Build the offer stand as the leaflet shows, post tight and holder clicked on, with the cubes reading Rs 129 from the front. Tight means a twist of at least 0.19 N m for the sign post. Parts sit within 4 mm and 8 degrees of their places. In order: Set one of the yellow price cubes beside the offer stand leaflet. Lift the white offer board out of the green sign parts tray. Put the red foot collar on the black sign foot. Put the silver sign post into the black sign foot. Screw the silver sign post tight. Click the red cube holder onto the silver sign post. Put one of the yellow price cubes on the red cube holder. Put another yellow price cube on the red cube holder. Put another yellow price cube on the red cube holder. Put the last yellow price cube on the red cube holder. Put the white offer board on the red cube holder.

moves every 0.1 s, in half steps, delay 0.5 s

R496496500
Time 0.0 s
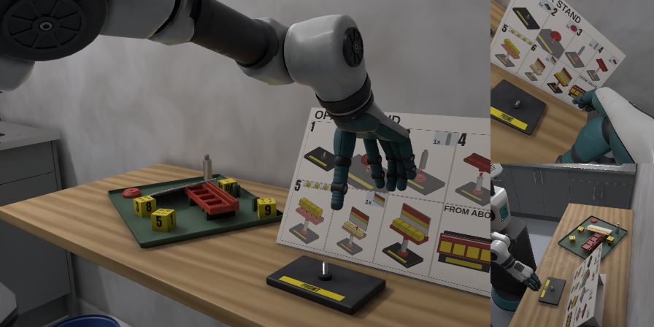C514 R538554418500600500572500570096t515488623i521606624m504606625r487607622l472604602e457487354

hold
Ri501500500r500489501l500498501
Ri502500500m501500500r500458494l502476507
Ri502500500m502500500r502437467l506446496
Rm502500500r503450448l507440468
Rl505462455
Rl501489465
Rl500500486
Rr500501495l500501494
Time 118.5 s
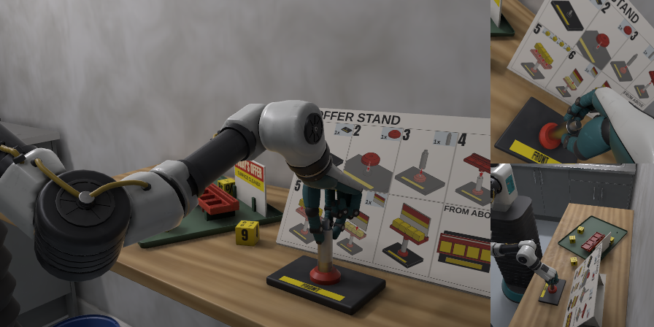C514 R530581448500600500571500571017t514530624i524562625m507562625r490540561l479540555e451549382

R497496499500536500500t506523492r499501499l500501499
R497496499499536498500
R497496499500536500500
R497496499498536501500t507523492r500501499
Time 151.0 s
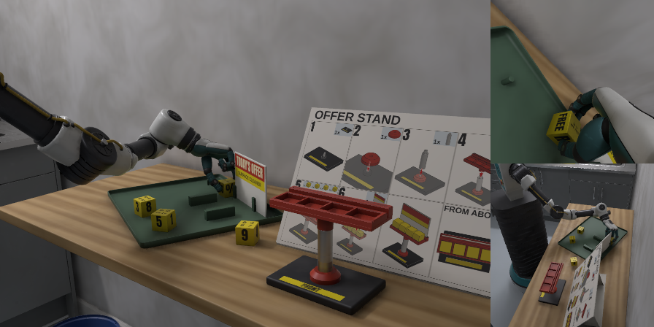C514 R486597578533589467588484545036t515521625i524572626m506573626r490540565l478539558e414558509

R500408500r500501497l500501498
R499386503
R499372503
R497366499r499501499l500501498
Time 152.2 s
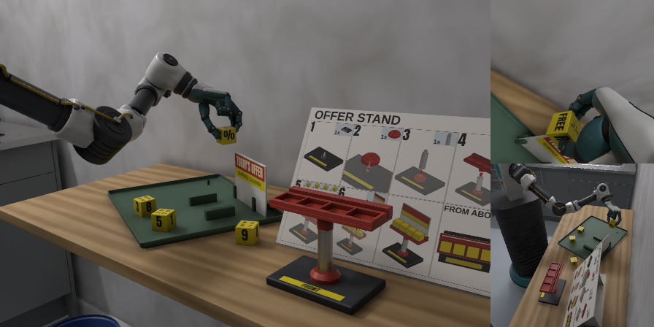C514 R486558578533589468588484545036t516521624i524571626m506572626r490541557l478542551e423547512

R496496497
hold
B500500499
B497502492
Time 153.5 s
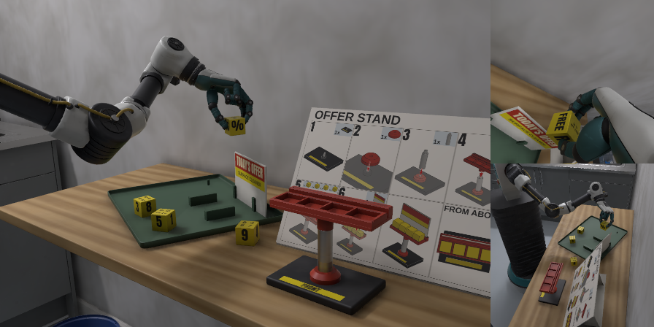C514 R494551552529589464592484535036t516521624i524571626m506572626r490542556l478542551e425544498

B477516439
B481513450
B487509464
B492505479
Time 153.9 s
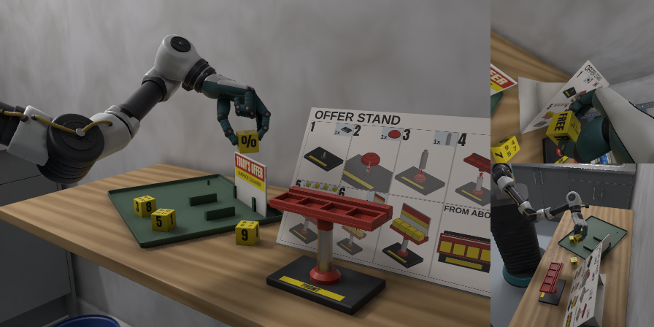C514 R500551501520589459598484514036t516521624i524571626m506572626r490542556l478542551e421544464

hold
hold
hold
hold
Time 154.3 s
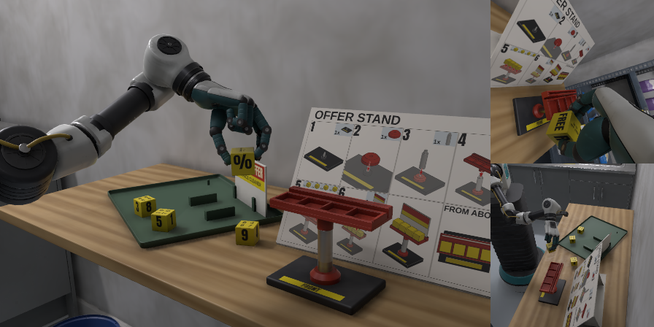C514 R497550461513589456599484498036t516521624i524571626m506572626r490542556l478542551e413544437

hold
hold
hold
hold
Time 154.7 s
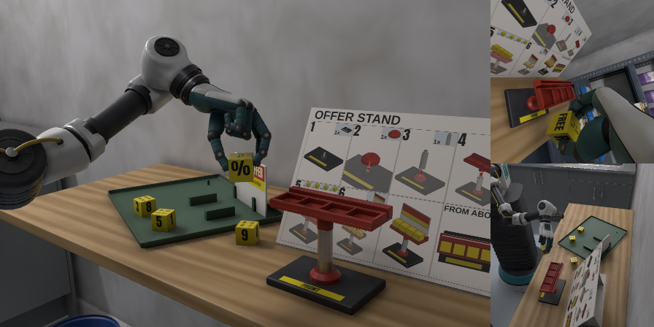C514 R496551457512589456599485496036t516521624i524571626m506572626r490542556l478542551e411544431

hold
R500496500500494500500
R504498500500488500500
R513498500500476500500
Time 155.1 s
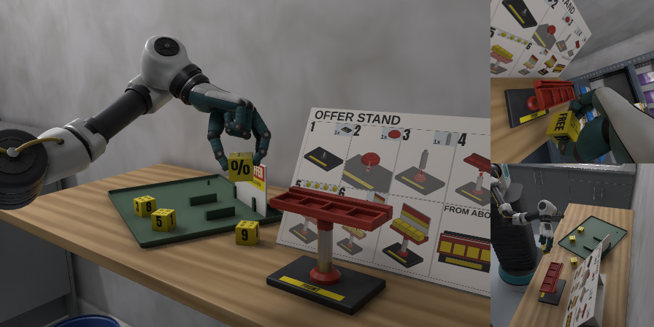C514 R496551457512589456599484496036t516521624i524571626m506572626r490542556l478542551e411544431

R522502500500464500500
R534502502502450499500
R540506501502442499500
R543504502503436501500
R541506503503434501500
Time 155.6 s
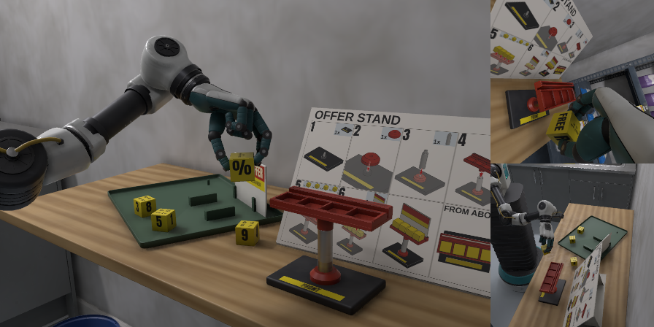C514 R497551457514589456599484499036t516521624i524571626m506572626r490542556l478542551e411544430

R541506503503436501500
R539510503502442499500
R532512502504452498500
R523516502504464498500
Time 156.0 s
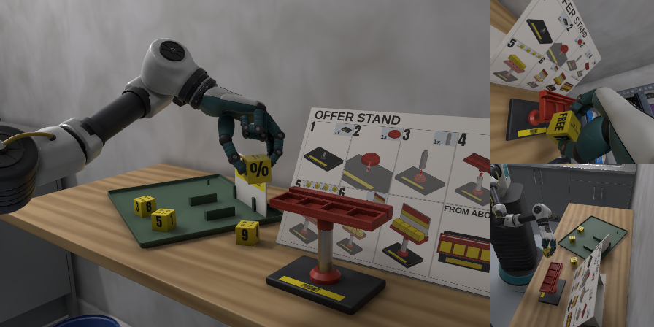C514 R504552457526589462595484528036t516521624i524571626m506572626r490542556l478542551e413540417

R513516500502478499500
R506514499502488499500
hold
hold
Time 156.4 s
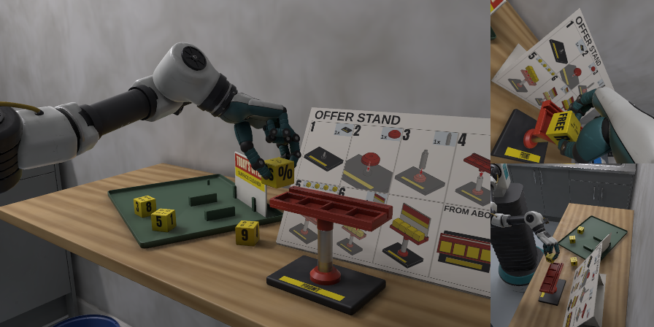C514 R513555458538589475576485563036t516521624i524571626m506572626r490542556l478542551e415529404

R496496500
hold
hold
hold
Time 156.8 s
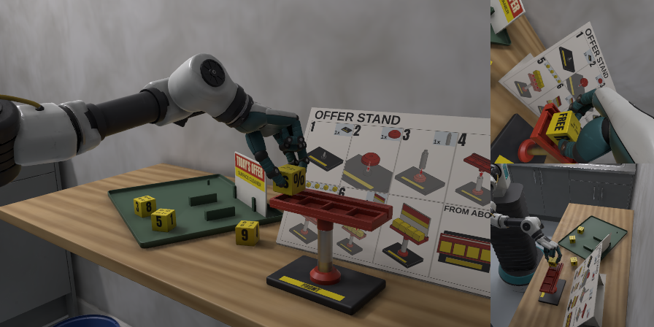C514 R517558459542589483563484576036t516521624i524571626m506572626r490542556l478542551e416528403

hold
hold
hold
R495498498498500501500
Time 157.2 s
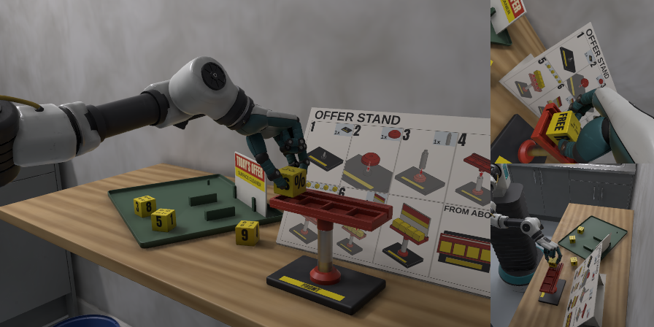C514 R517559459542589484563484576036t516521624i524571626m506572626r490542556l478542551e416528402

R497502499496500502500
R497506499496498502500
R496510502
R496510500
R496510500498500501500
R496506497
R496508500
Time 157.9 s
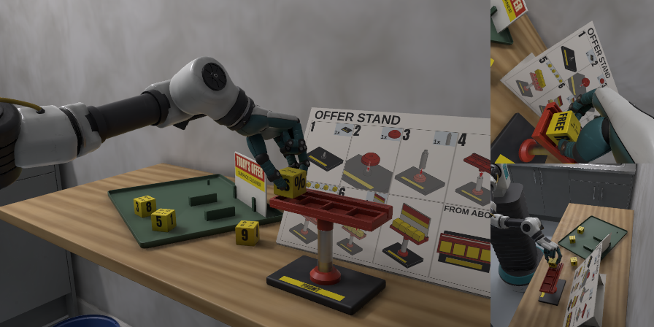C514 R517559459542589483563485576036t516521624i524571626m506572626r490542556l478542551e416528403

R496506500i499492498m500492498r500501499
R496504500
hold
hold
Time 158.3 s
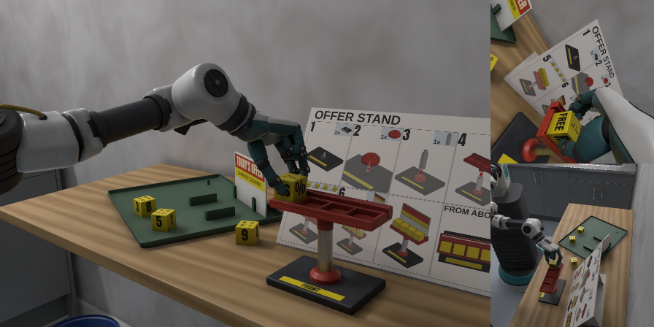C514 R517562459541589482563486577036t516521624i524571626m506572626r490542556l478542551e415530405

hold
Rt500508499i499496499m500496499
Rt499500500i500499500m500499500
Rt500498500i500502500m500502500
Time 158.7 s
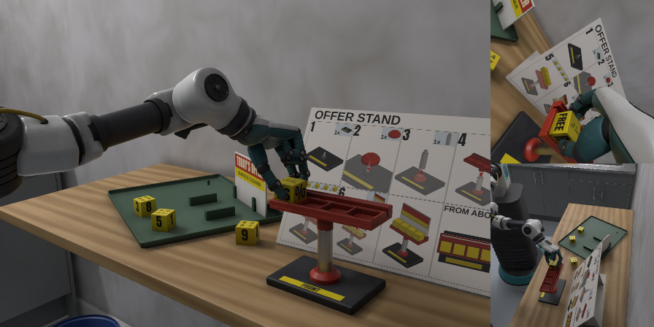C514 R517564459541589482563487577035t516521625i524571625m507572626r490543556l478542551e415531406

Rt500496500i500504500m500504500
Rt500493500i500509500m500509500r500499502l500499501
Rr500497503l501497503
Rt500497500i500504500m500504500r500498506l501498505
Rr500499504
Rl500500502
R496490500t500498500i500502500m500501500r500500502l500500502
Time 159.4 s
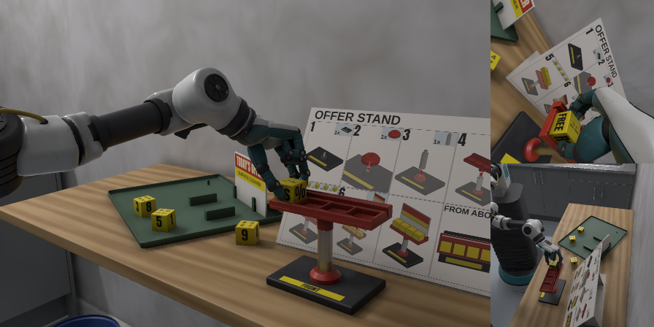C514 R517564459541589482563487577042t516517625i524574625m507575626r490543556l478542551e415531406

R496482500
R488474508r500500502
R475472521498502501500r500500502l500500502
R454478544496504502500r500500502
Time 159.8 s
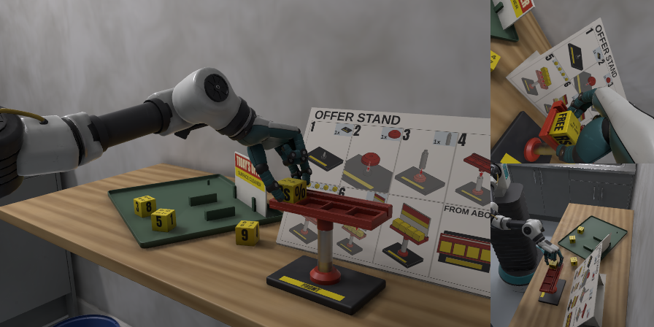C514 R517564459541589482563487577053t515513625i524580625m507581626r490540561l479539556e415531406

R435494564495506504500r500500502
R421510584496506506500l501500501
R412522595495508507500r500500501
R408528599495508507500
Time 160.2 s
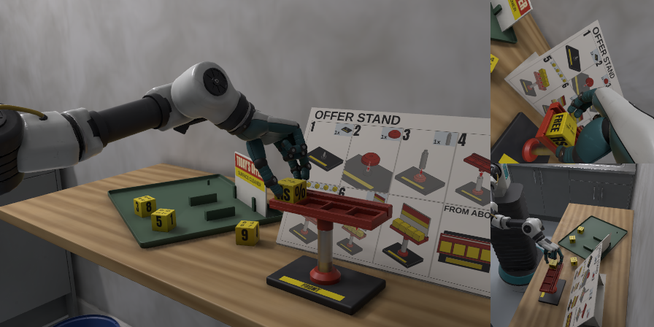C514 R516561460541589482563487577056t515511625i524582625m507582626r490540563l478539557e415530405

R406532600495508507500
R407530598495508507500
R408530599493508508500
R408530599493508508500
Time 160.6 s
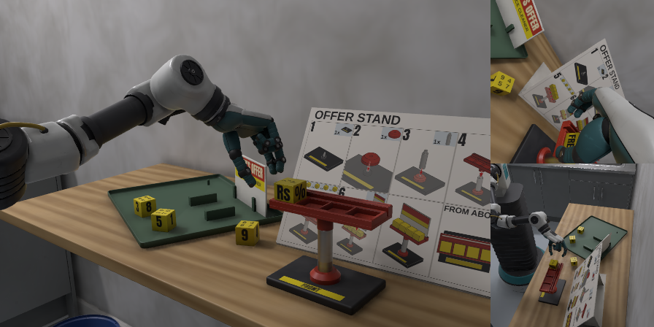C514 R504561473538590478566490575056t515511625i524582625m507582626r490540566l479539559e414537410

R407532598493508508500
R405532598495508507500
R407530598495508507500
R407530598495508507500
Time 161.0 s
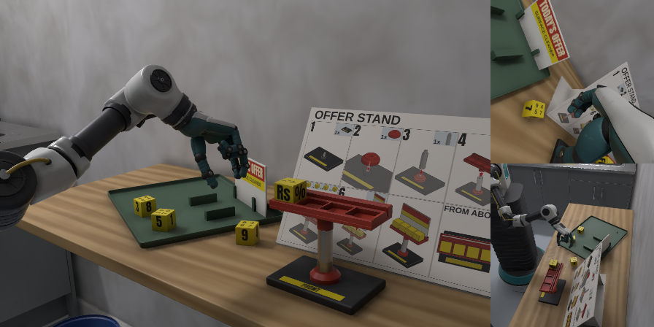C514 R486567491532591473570496571056t515511625i524582625m507582626r490540566l479539560e405552430

R406532600495508507500
R407532598495508507500
R407532598495508507500
R412528591495508507500
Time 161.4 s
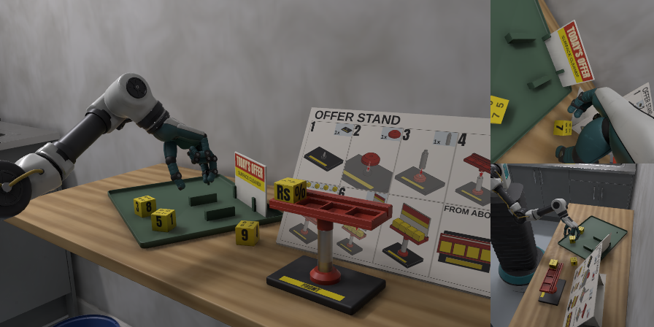C514 R469574510526591468574503567056t515511625i524582625m507582626r490540566l479539560e392559452

R422524582495508507500
R439518562
R458512542499504503500
R475506523
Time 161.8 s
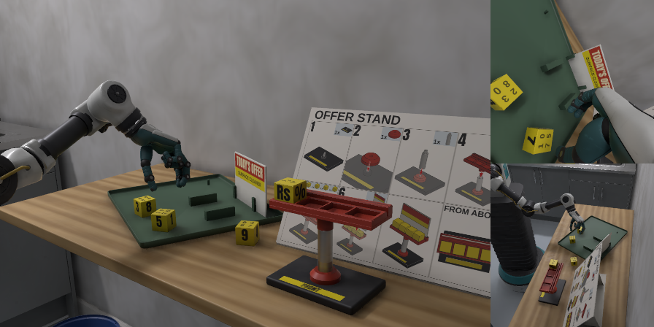C514 R451581529519591463577509563056t515511625i524582625m507582626r490540566l479539560e378559471

hold
hold
R497496499
hold
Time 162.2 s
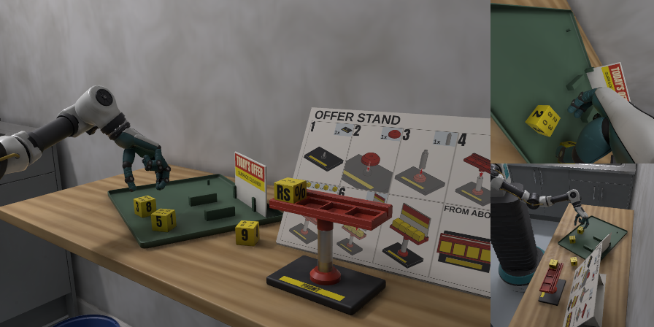C514 R437586544514590459580514559056t515511625i524582625m507582626r490540566l479539560e368552484

R497498499
R497504499498500501500
R497512499
R497522499
R497530499
R496534497501500502500
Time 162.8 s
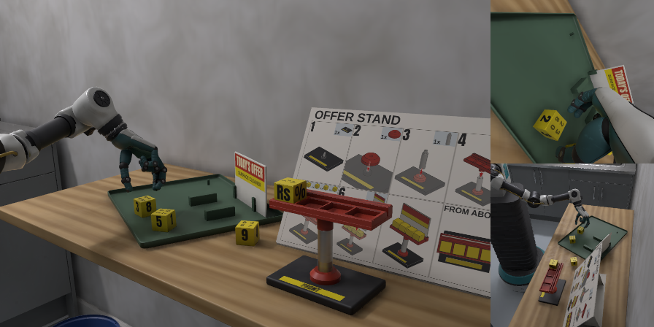C514 R436587546513590459580514558056t515511625i524582625m507582626r490540566l479539560e367551486

R496534497
R497526499
R496514500
hold
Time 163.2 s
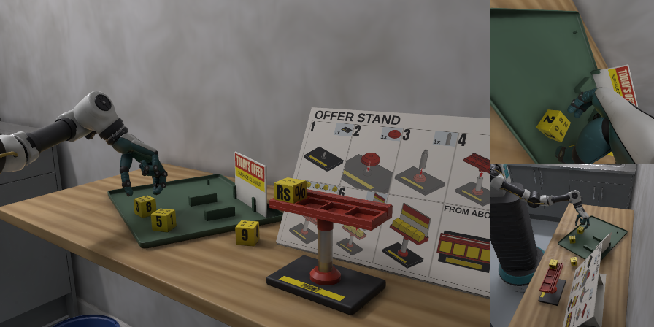C514 R435590546513590458580516558056t515511625i524582625m507582626r490540566l479539560e367550486

R497498499
hold
hold
R497496499
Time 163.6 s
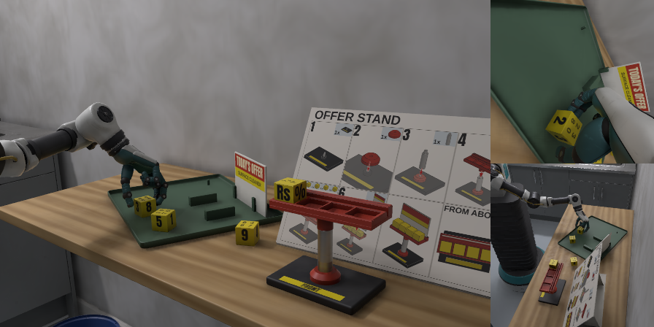C514 R435597546512590459580516558056t515511625i524582625m507582626r490540566l479539560e367551485

Rt500504500i500495500m500494500
hold
Rt500504500i500495500m500494500
Rt500504500i500495500m500494500
Rt500504500i500495500m500494500
Rt499504500i500495500m500494500
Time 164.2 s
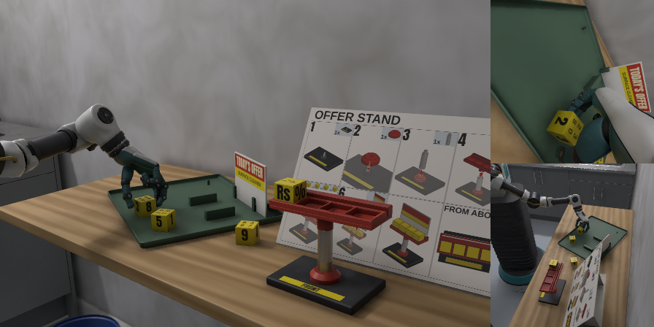C514 R435597546512590459580516558056t515511625i524582625m507582626r490540566l479539560e367552485

Rt499505500i500495500m500493499
Rt500501500i500494500m500498499
Rt500504499i500499500m500497499
Rt501510498i499498499m499495498r500500498l500500499
